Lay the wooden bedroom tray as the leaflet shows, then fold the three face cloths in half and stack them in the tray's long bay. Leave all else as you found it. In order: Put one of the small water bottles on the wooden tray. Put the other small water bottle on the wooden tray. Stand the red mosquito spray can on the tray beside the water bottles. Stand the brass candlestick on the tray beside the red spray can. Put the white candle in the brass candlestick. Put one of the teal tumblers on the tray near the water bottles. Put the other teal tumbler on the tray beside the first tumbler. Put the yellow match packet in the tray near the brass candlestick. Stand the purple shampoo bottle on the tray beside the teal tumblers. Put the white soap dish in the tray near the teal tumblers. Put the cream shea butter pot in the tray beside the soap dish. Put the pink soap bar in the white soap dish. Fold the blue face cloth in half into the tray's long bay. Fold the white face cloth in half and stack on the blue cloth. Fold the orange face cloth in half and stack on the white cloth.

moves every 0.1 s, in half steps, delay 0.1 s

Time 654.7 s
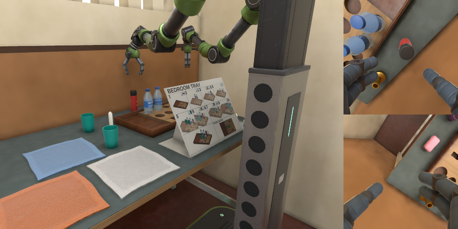C518 R529543669500600500496500400051t500465645i512534647m488534647e570519582 L441547604502600499402503519065t500542645i512460647m488459646e492500522

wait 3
L502498496500500500500
hold
R500502497 L502502496
R500512497e497512503 L502512496e498506504
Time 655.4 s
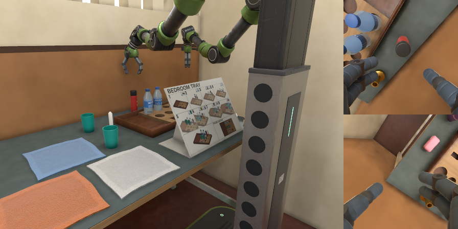C518 R529543669500600500496500400051t500465645i512534647m488534647e570519582 L440547605502600499402502520065t500542645i512460647m488459646e492499522

R500530497e497530503 L499530496e498524504
R500550497e497546503 L499550496e498542504
R500566497e498556501 L499566496e497550503
R500568497e500558500 L500568497e497552503
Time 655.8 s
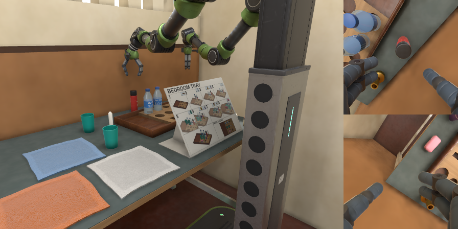C518 R529548669500600500496500400051t500465645i512534647m488534647e570525582 L440552605502600499402502520065t500542645i512460647m488459646e492505522

R499562496e498558501 L502564496e497552503
R501558494e498556501 L502558496e498552504
R501554494e497556503 L501556494e498552504
R502556496e497556503 L501556494e497552503
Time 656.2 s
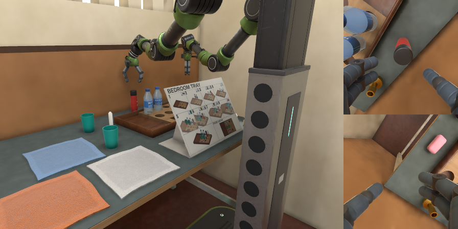C518 R529559669500600500496500400051t500465645i512534647m488534647e570535582 L440563605502600499402502520065t500542645i512460647m488459646e492514522

R500554497e498554504 L501554494e497552503
R500544497e495550507 L500544497e498550504
R500528497e495536507 L500528497e497534505
R500512497
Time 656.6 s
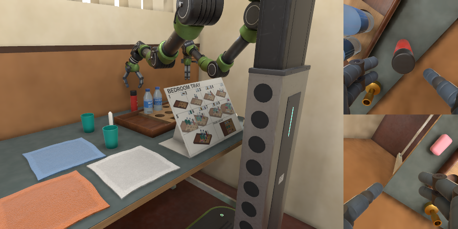C518 R529567669500600500496500400051t500465645i512534647m488534647e570543582 L440570605502600499402502520065t500542645i512460647m488459646e492523522

hold
hold
hold
hold
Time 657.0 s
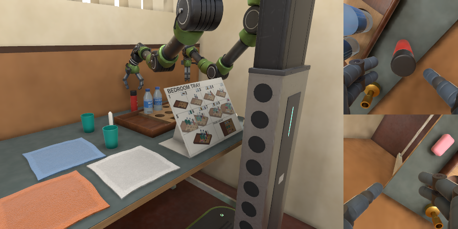C518 R529568669500600500496500400051t500465645i512534647m488534647e570544582 L440571605502600499402502520065t500542645i512460647m488459646e492524522

L499512496t500497500i500502500m500503500
L499524496t500496500i500503500
L499534496t500497500i500502500
L499536496t500494500i500505500m500504500
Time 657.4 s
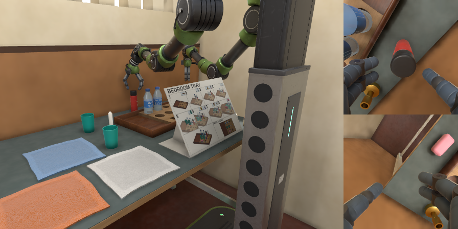C518 R529568669500600500496500400051t500465645i512534647m488534647e570544582 L440573605502600499402502520061t500539645i512461647m488461646e492524522

L497530497t500501500i500501500m500501500
L497526497t500501500
L497518497m500499500
L499514496i500499500
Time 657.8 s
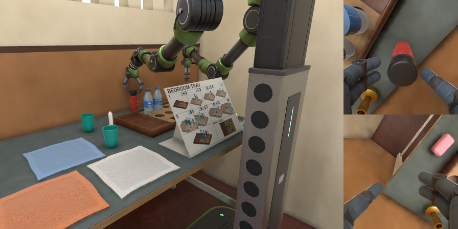C518 R529568669500600500496500400051t500465645i512534647m488534647e570544582 L439578605502600499402502520058t500539645i512463647m488463646e491524522

hold
hold
hold
Lt500496500i500504500m500504500
